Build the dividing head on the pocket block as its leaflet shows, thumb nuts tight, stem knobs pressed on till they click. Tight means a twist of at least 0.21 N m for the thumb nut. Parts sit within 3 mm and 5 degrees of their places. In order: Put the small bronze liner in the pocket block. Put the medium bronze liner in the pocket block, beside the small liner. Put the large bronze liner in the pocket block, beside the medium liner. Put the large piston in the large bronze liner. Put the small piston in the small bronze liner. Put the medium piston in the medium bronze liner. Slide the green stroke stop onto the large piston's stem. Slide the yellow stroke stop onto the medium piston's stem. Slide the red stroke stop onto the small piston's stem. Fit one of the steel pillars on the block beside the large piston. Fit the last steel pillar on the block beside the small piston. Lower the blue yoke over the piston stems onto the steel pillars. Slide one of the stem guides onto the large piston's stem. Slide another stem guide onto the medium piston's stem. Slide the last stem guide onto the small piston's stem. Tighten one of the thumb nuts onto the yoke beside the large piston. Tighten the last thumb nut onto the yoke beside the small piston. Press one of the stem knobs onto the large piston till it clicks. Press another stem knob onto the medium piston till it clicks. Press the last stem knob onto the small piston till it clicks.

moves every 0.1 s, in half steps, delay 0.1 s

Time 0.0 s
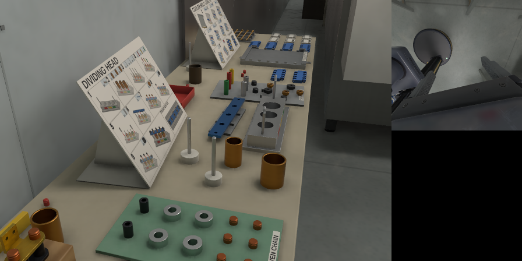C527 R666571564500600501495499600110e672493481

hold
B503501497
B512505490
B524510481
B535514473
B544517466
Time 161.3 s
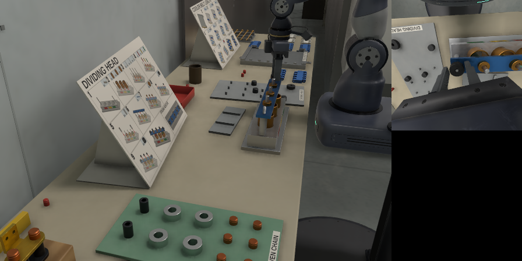C527 R561608560499600500495500400038e621491543

R502500501500474500500
R502500501500430500500
R500500500500402500500
R500500500500392500500
R500498500499392502500
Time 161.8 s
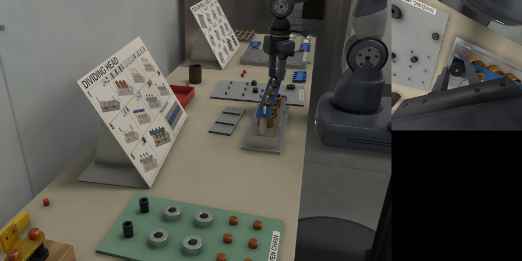C527 R561608560499600500548500412038e621491544

R500498500499390502500
R502500501502392501500
R502500501502392501500
R500500500500390500500
R499500502500390500500
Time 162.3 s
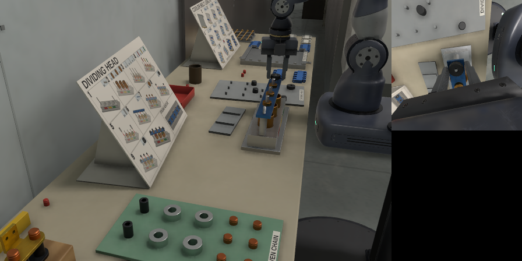C527 R562608560499600500600501497038e622491543

R499500502500390500500
R502500501500392500500
R502500501500392500500
R502500501500390500500
R500498500500392500500
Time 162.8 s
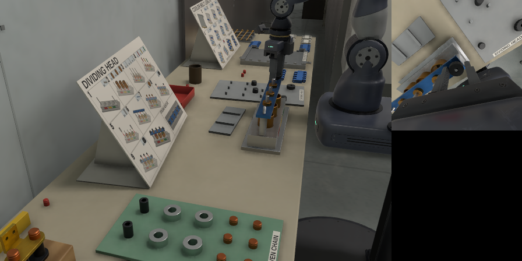C527 R561608560499600500552500585038e621491543

R500498500500392500500
R500500500500392500500
R502500501500390500500
R502500501499392502500
R500500500499390502500
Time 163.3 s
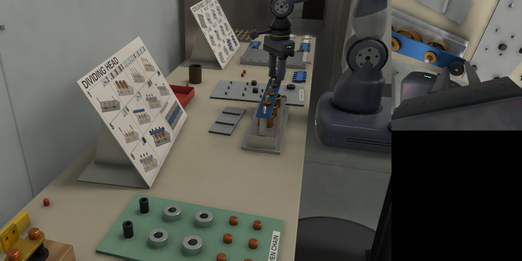C527 R561608560499600500453500588038e621491543

R499500502502390501500
R501500503502390501500
R502500501500392500500
R500498500500392500500
R500498500500392500500
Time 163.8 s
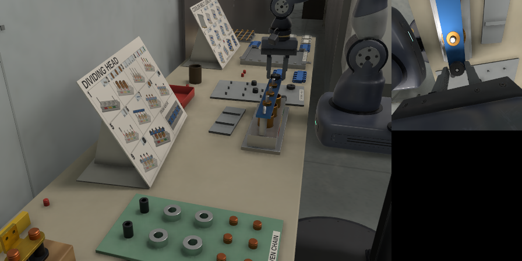C527 R561608560499600500400499504038e621491543

R502500501500390500500
R502500501500390500500
R500500500499392502500
R500500500499416502500
R502500501502460501500
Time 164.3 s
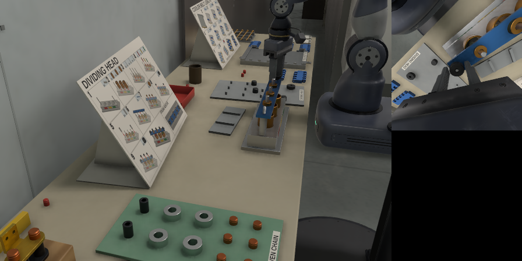C527 R561608560499600499444499417038e621491544

hold
hold
R499500502500502500484
hold
hold
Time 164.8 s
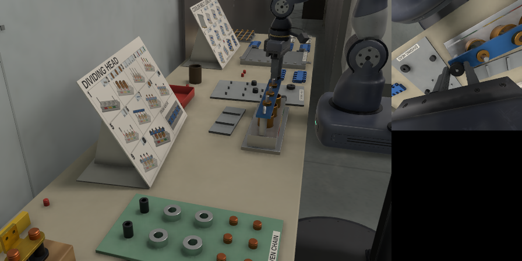C527 R561608560499600500452500412032e621491543

hold
R502500501500524500500
R502500501498568499500
R502500501498598499500
R502500501500608500500
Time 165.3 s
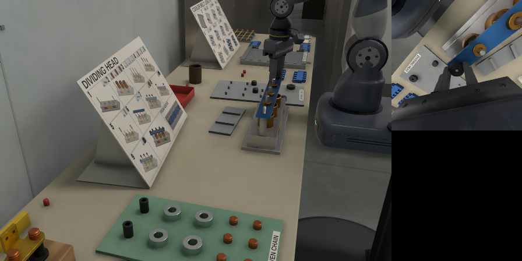C527 R561608560499600500426499433031e621491544

R501500503500610500500
R502500501500608500500
R502500501500610500500
R502500501498610499500
R502500501498610499500
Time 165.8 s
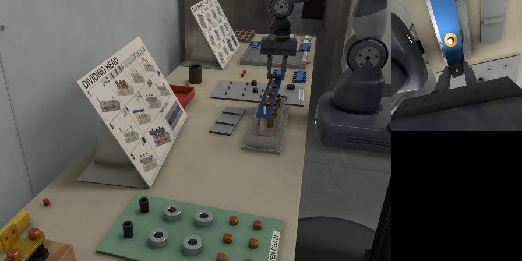C527 R561608560499600500405499531031e621491543

R502500501500608500500
R503500502500608500500
R503498502498610499500
R503498502498610499500
R503498502499608497500
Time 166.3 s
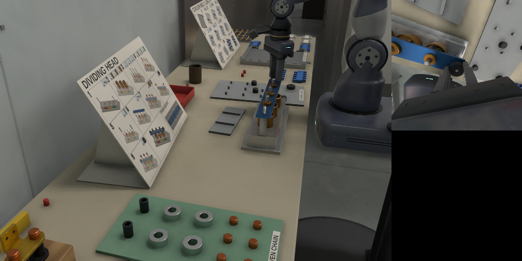C527 R561608560498600500478500598031e621491543

R502498501498608499500
R502498501498608499500
R502498501498610499500
R502498501498610499500
R502498501498610499500
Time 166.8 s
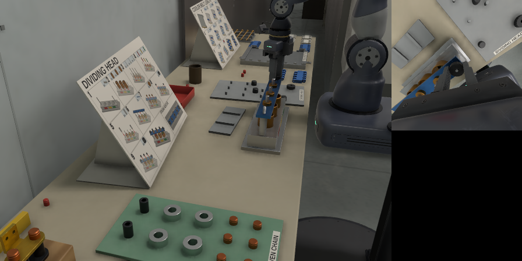C527 R561608560499600500574501568031e621491544

R502498501500608500500
R502498501500608500500
R502498501500608500500
R502498501500608500500
R502498501500610500500
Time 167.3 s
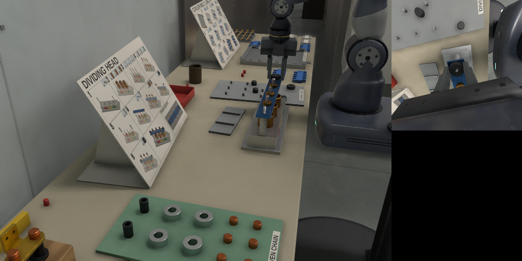C527 R561609560499600500596501472031e621491544

R502498501500610500500
R502498501498608499500
R502498501498610499500
R502498501500610500500
R502498501500584500500
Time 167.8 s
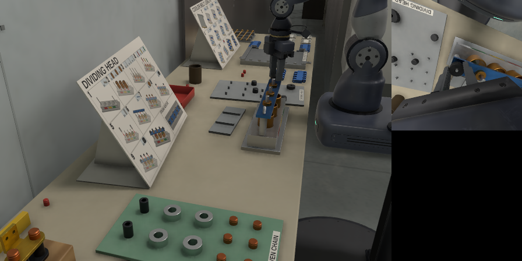C527 R561609560499600500524500403031e621491544

R502498501498542499500
hold
hold
R502498501500498500510
R502498501500498500507
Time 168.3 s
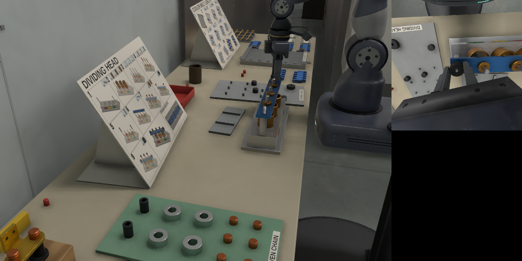C527 R561609560499600500495500400032e621491544

hold
hold
R500500500500494500500
R500500500500454500500
R500500500500412500500
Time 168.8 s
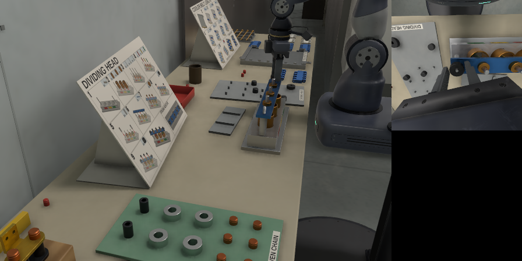C527 R561608560499600500503500400038e621491543

R499498502500394500500
R501498503500394500500
R502500501500392500500
R500500500500392500500
R500500500499390502500
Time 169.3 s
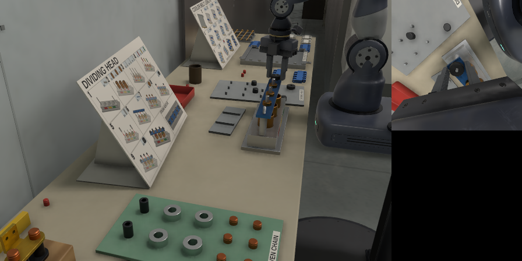C527 R561608560499600500586501449038e621491544

R502500501499392502500
R502500501500392500500
R500500500500390500500
R500500500500390500500
R502498501502390501500
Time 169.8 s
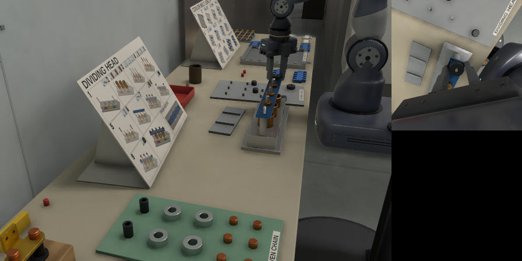C527 R561608560499600500587501548038e621491544

R502498501500394500500
R500500500500392500500
R499500502500390500500
R502500501500392500500
R502500501499392502500
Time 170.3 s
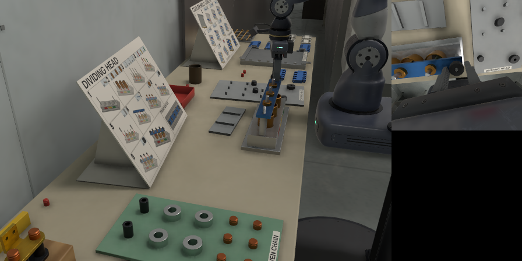C527 R561608560499600500502500600038e621491544

R500500500499394502500
R499500502502394501500
R499500502502390501500
R502498501500392500500
R502498501500392500500
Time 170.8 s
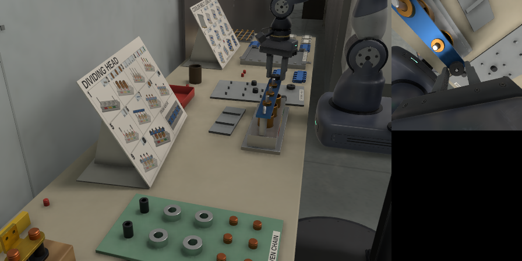C527 R561608560499600500415499553038e621491544

R500500500500392500500
R500500500500392500500
R502500501500394500500
R502500501501390503500
R500500500499390502500
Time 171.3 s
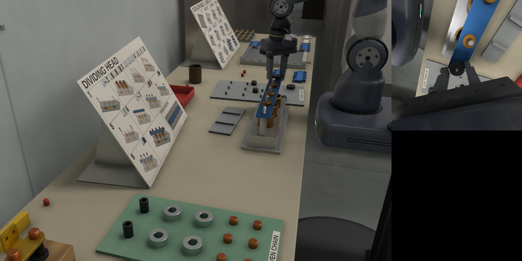C527 R561608560499600500411499454038e621491544

R500500500500398500484
R499500502500438500500
R502500501500488500500
R502500501500542500500
R502500501500588500500
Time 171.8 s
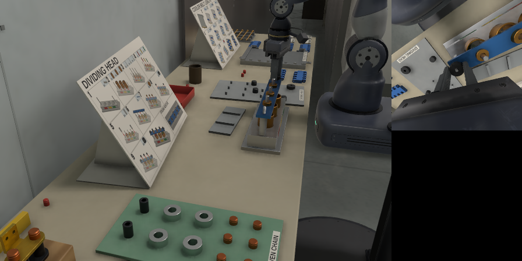C527 R561608560499600500446499416030e621491544

R502500501500606500500
R502500501500610500500
R502500501500608500500
R502500501500608500500
R502500501498610499500
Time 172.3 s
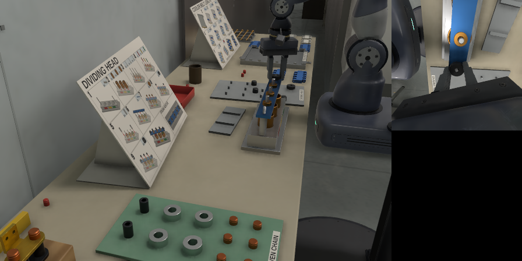C527 R561609560499600500400499500030e621491544

R502500501498608499500
R502500501501610498500
R502500501499610497500
R502500501498608499500
R502500501500606500500
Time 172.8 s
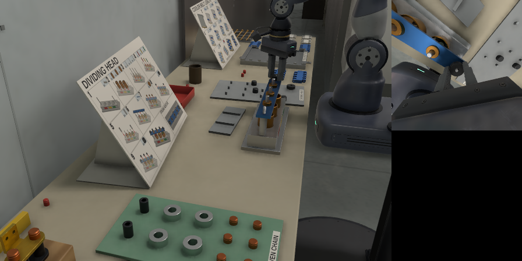C527 R561609560499600500450500587030e621491544

R502500501498608499490
R502500501498608499500
R502500501500608500500
R502500501500608500500
R502500501498610499500
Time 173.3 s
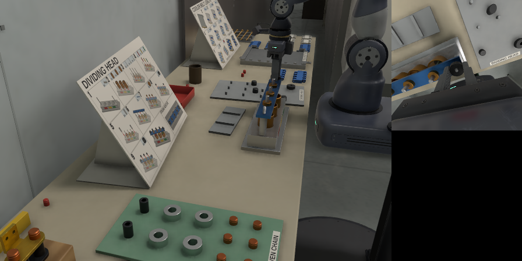C527 R561609560499600500549501587030e621491544

R502500501498610499500
R502500501500610500500
R502500501500608500500
R502500501500610500500
R502500501498610499500
